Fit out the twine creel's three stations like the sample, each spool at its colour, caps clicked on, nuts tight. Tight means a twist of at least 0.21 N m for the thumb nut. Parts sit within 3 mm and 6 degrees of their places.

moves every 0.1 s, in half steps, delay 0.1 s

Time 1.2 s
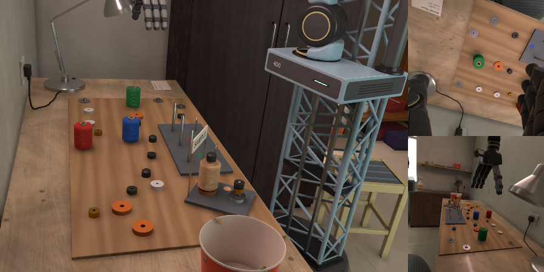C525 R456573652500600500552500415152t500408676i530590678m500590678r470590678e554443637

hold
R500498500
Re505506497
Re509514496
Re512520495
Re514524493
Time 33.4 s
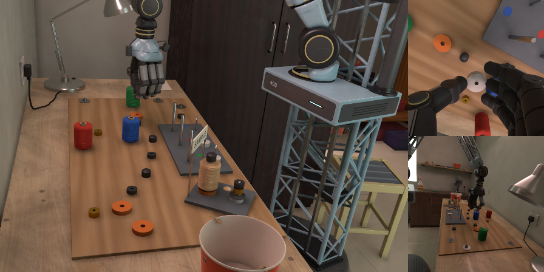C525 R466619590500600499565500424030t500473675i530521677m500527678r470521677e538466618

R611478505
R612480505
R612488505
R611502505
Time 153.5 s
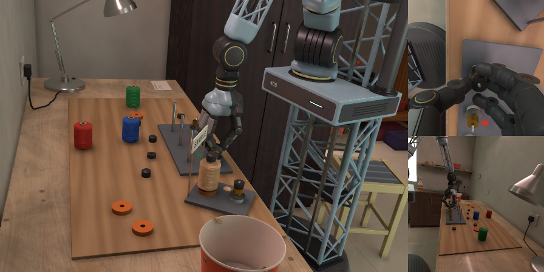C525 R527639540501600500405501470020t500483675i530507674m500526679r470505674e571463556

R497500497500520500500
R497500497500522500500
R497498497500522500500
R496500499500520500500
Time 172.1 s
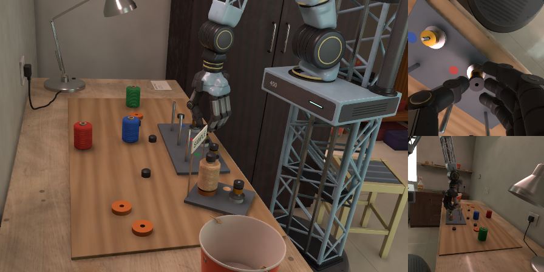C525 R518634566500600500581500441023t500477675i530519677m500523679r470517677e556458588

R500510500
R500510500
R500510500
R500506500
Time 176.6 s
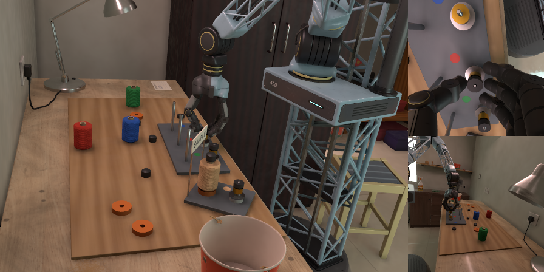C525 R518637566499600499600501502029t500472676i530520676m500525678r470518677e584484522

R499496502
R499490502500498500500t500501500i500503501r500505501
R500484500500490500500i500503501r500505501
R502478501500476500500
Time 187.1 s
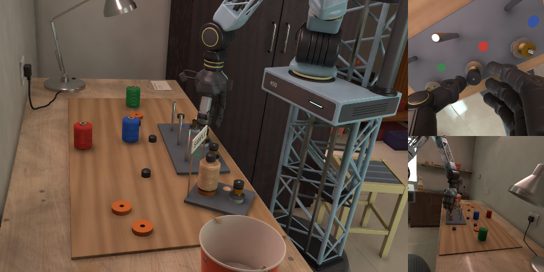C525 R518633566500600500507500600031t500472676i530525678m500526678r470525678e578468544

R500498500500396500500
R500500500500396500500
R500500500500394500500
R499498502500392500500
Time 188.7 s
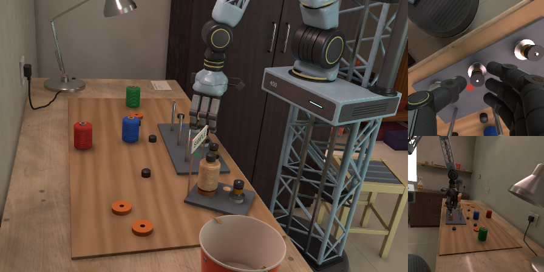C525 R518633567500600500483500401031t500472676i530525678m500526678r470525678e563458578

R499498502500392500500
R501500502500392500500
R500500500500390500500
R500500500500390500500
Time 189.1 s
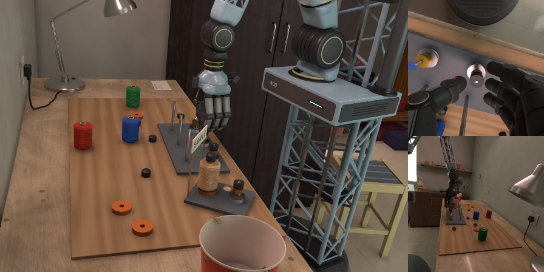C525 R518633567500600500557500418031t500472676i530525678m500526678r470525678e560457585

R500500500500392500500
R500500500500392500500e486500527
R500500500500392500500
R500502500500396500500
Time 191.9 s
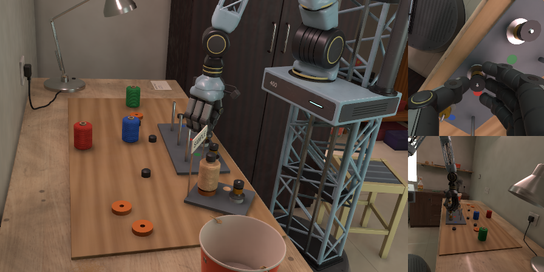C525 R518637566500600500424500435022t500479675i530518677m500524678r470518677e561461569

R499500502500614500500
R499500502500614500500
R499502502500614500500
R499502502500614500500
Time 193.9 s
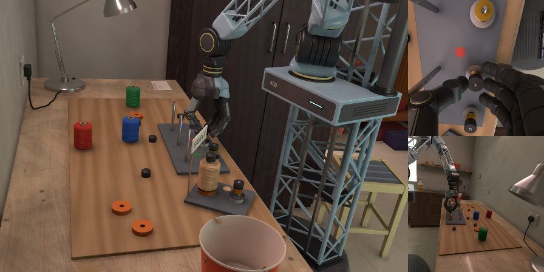C525 R517637566499600499599501514024t500475676i530517677m500522679r470517677e584484521

R501502504501530498500t500499500i500502500m500501500r500502500
Ri500502500m500501500r500502500
Rt500497499i500504500m500503500r500504500
hold
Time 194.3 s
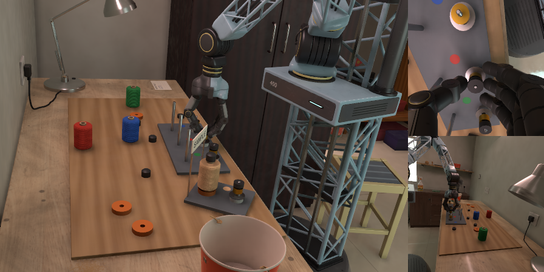C525 R517638566499600500600501501027t500473676i530519677m500523679r470519677e584486520

R502500501t500497499
R502496501500498500500t500499500i500503500r500503500
R500488500500494500500t500501501i500503501r500503501
R502482501500484500500i500503501r500503501
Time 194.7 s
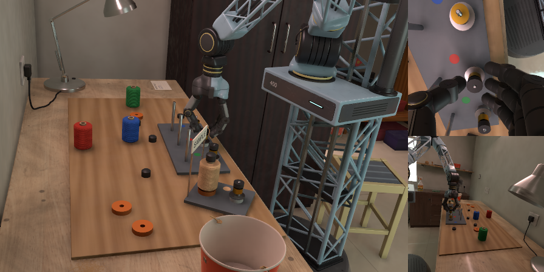C525 R518637566500600500600500503031t500471676i530523677m500525679r470523677e585485520

R504478501500472500500t500501500
R504482501500448500500
R500490500500424500500i500501500r500501500e494468536
R498498499500408500500e483470539
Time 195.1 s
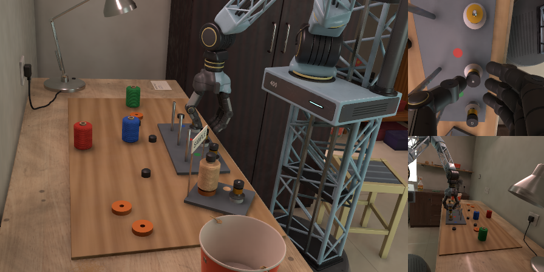C525 R518633566500600499593501538030t500472676i530524678m500525679r470524678e586478527

R500500500500404500500i500501500r500501500
R500500500500404500500
R499500502500404500500
R500500500500402500500
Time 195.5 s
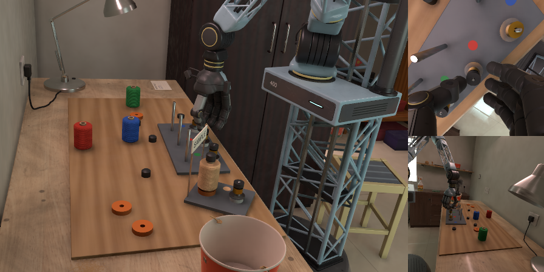C525 R518633567500600499547500588030t500472676i530525678m500525679r470525678e581471537

R500500500500398500500e478472550
R500498500500396500500
R500498500500396500500
R500498500500396500500
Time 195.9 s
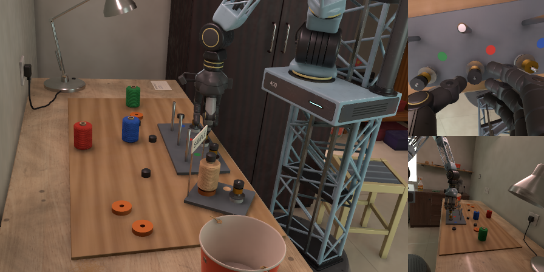C525 R518633566500600500475500597030t500472676i530525678m500525679r470525678e576466548

R500500500500396500500
R500500500500394500500e478482544
R500500500500392500500
R500500500500390500500
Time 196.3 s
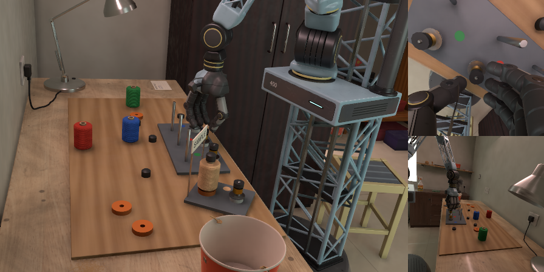C525 R518633566500600500415500552030t500472676i530525678m500525679r470525678e572462558

R500500500500390500500
R500498500500390500500
R500498500500392500500
R499500502500392500500e482494535
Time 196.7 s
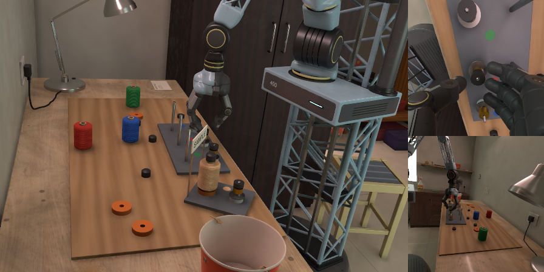C525 R518633566500600501403500476030t500472676i530525678m500525679r470525678e568459568

R499500502501392498500
R500500500501390498500
R500498500500390500500
R500500500500392500500
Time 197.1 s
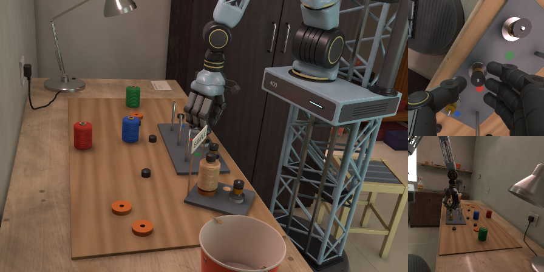C525 R518633567500600501449501414030t500472676i530525678m500525679r470525678e564458575

R500500500500392500500
R498500499500392500500
R500500500500390500500
R500500500500390500500e486498529
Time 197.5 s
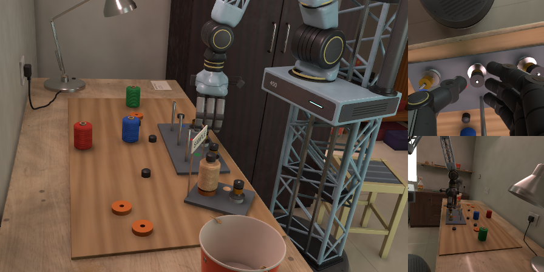C525 R518633567500600501526501403030t500472676i530525678m500525679r470525678e561457582

R500500500500392500500
R500498500500392500500
R500498500500390500500
R500500500500390500500
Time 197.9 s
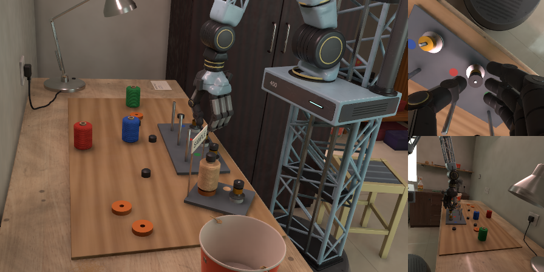C525 R518633567499600500587501450030t500472676i530525678m500525679r470525678e558457589

R500502500500392500500
R500500500500392500500
R498508499500412500500
R496522499500440500500m500498499e470514502
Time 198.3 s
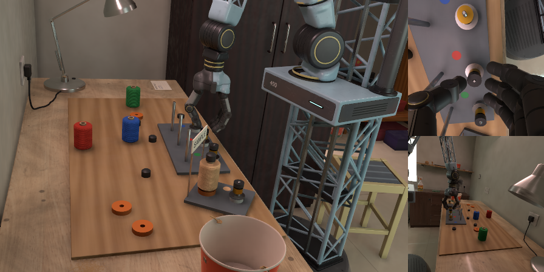C525 R518634567500600500598501522030t500472676i530525678m500525679r470525678e554458596

R498526499500468500500t500504500i500496500m500495499r500496500e472514490
R500518500t500505500m500494500e484510491
Ri500495500r500496500e493504494
R500502500t500501500i500499500m500501500r500499500
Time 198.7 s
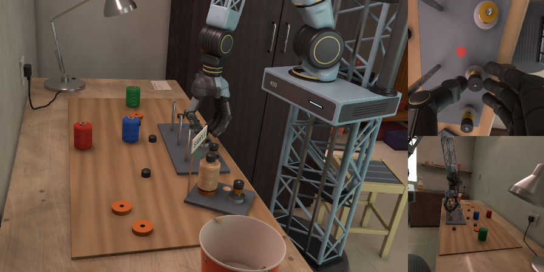C525 R518637566500600500593501536024t500474676i530522678m500521678r470522678e550460594

Rt500503499m500499499
Rt500506498i500499499m500497498r500499499
Rt500507497i500498499m500496498r500498499
R502500501500532500500m500496499
R502500501500578500500t500507498i500498500m500495499r500498500
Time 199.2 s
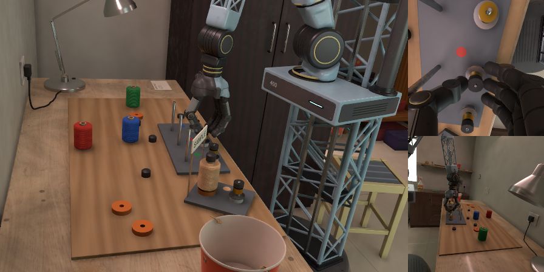C525 R518638566500600500594501534023t500476675i530520677m500522678r470520677e550460593

R502500501500608500500
R502500501500616500500
R501500502498616499500r500499500
R502500501498616499500i500499500m500494499e521500460
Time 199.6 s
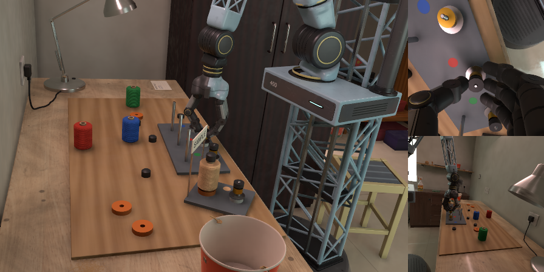C525 R518638566499600500592501461022t500476675i530519677m500522678r470519677e553460587

R499500502500616500500
R500500500501616498500r500499500
R500500500500616500500m500493498
R500500500500614500500i500499500
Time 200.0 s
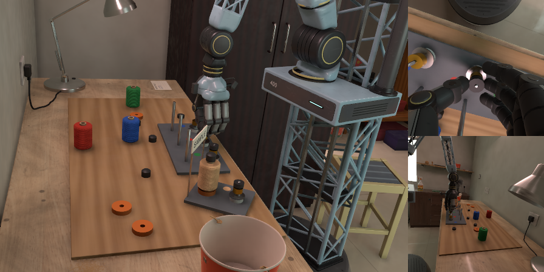C525 R518638566500600500533500406022t500477675i530518677m500523679r470518677e557460579

R500500500500614500500m500491498r500499500
R498502501500614500500
R499502502500614500500
R499500502500614500500t500505499m500491497e523508452
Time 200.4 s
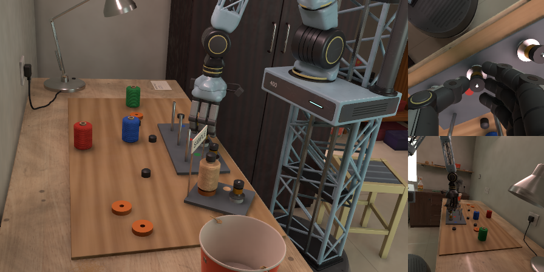C525 R518638566500600500453500412022t500478675i530517677m500523679r470517677e560461571

R499500502501614498500
R499500502501614498500
R499502502502616501500i500499500m500490497
R499502504502616501500t500506498r500499500
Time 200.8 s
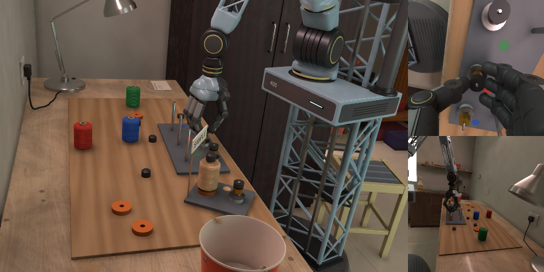C525 R518638566501600500403501475022t500478676i530517677m500523679r470517677e565463561

R501502502500612500500
R501502504500610500500e524516450
R501500504500608500500
R501502502500606500500
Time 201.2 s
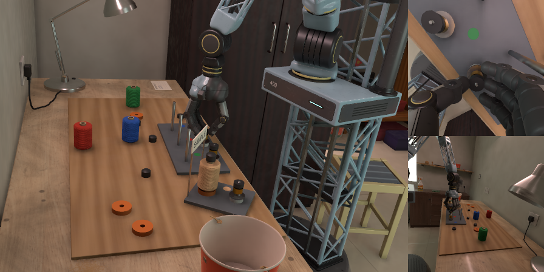C525 R518638566500600500415500553021t500477676i530516677m500522678r470516677e569466551

R501502504500604500500
R501502504501602498500e525526445
R501502502501600498500
R501502502502598501500
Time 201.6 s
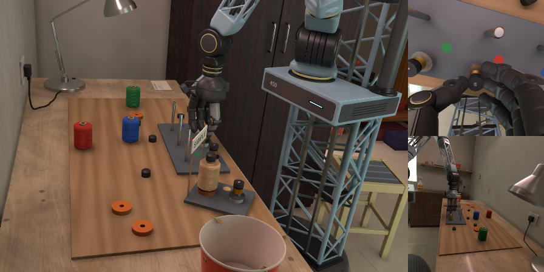C525 R518638566500600499474501597021t500476676i530516677m500521678r470516677e574471541

R503502505502596501500
R501502502500594500500e520530449
R501502504501594498500
R501502504501594498500
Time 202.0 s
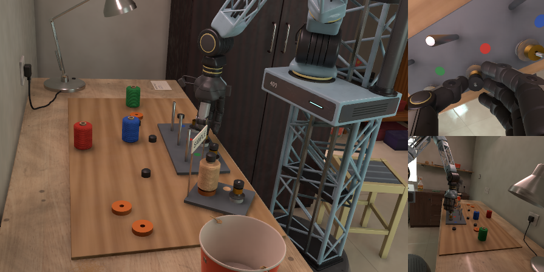C525 R517638566500600499542501591022t500476676i530516677m500521678r470516677e578476531

R503502505501594498500
R503502505500594500500t500507498m500494498e522534458
R503502505502592501500t500503499m500498499
R503502505502590499500t500499500m500501500
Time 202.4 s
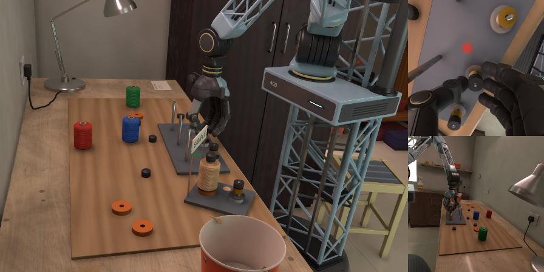C525 R517638566499600499590501544022t500476676i530516677m500521678r470516677e583483523

R503502505501578498500i500501500r500501500
R501502504501544498500i500502500m500501500r500502500
Rt500499500m500501500
Rt500498500i500503500m500502500r500503500
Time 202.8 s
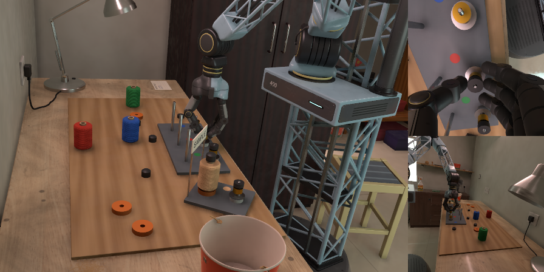C525 R517638566500600500600500501025t500474676i530517677m500522678r470517677e584486519

R502502501500500500500t500497500i500504500m500503500r500504500
R502500501t500497499m500503500
hold
R500498500500498500500t500499500i500502500r500502500
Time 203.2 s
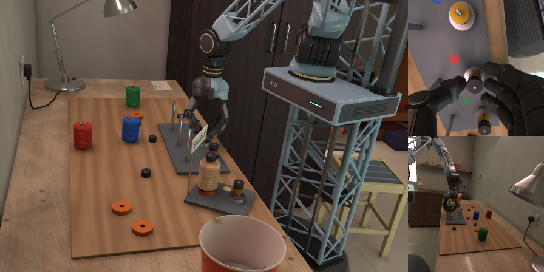C525 R518638566500600500600500501031t500471676i530521677m500525679r470521677e584486519

R500492500500496500500t500501501i500503501r500503501
R500484500500490500500t500502501i500503501r500503501
R502478501500478500500t500502500i500503501r500503501e515482514
R504480501500458500500e511476522
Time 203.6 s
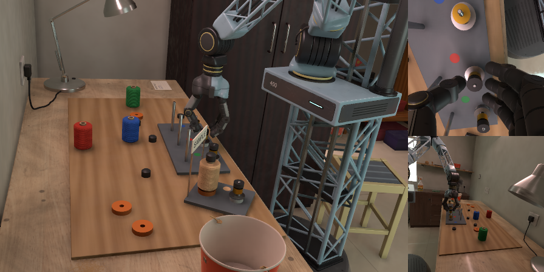C525 R518636566500600500600500507031t500472676i530524678m500526679r470524678e586484521

R504488501500434500500e497468532
R500496500500416500500r500501500e485464541
R498500501500408500500
R498500499500406500500
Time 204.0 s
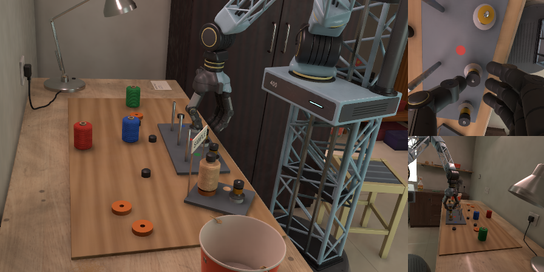C525 R518634566500600500585500553030t500472676i530525678m500526679r470525678e584477529

R500498500500404500500e479468548
R500498500500402500500
R500500500500402500500
R500500500500400500500
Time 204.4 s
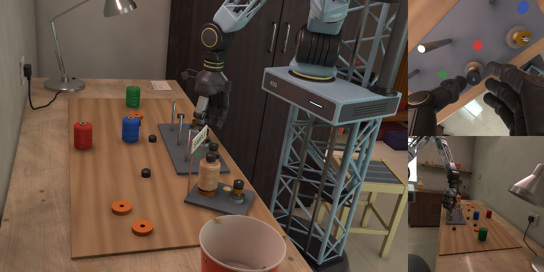C525 R518633566500600500530500595030t500472676i530525678m500526679r470525678e580470540

R499500502500398500500e478474550
R500498500500396500500
R500500500500396500500
R500500500500394500500
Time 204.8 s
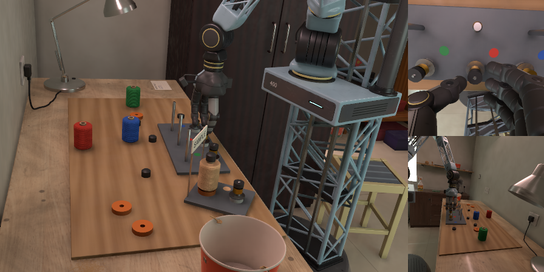C525 R518634566500600500458500591030t500472676i530525678m500526679r470525678e575465550

R500500500500394500500
R500498500500392500500e480484544
R500498500500392500500
R500500500500390500500
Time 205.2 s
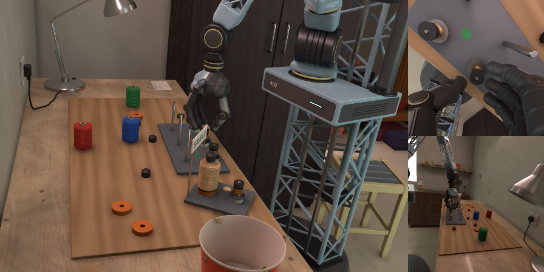C525 R518634566500600500406500535030t500472676i530525678m500526679r470525678e571461560

R500500500500388500500
R499500502501386498500
R500498500501386498500
R500500500500386500500e484494535
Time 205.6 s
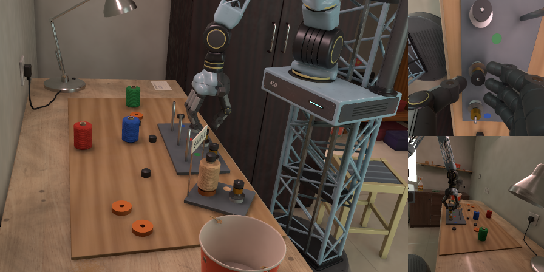C525 R518634567500600501410501456030t500472676i530525678m500526679r470525678e566459570

R500500500500386500500
R500500500500386500500
R498498499500388500500
R499500502500388500500
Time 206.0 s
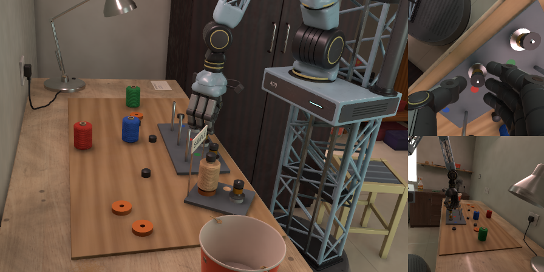C525 R518634566500600501471500404030t500472676i530525678m500526679r470525678e563458577

R500500500500386500500
R500500500500386500500
R500498500500386500500e485498531
R500498500500386500500
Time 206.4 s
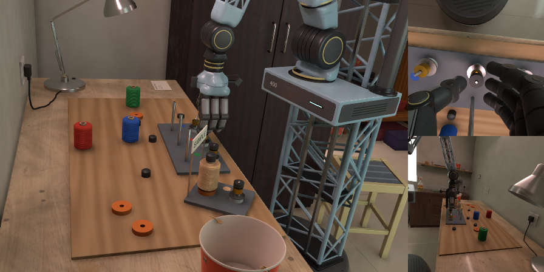C525 R518634566499600500541501409030t500472676i530525678m500526679r470525678e560457583

R500500500500386500500
R496508501500402500500
R492522498500432500500
R491528495500462500500t500504500i500496500m500495500r500497500
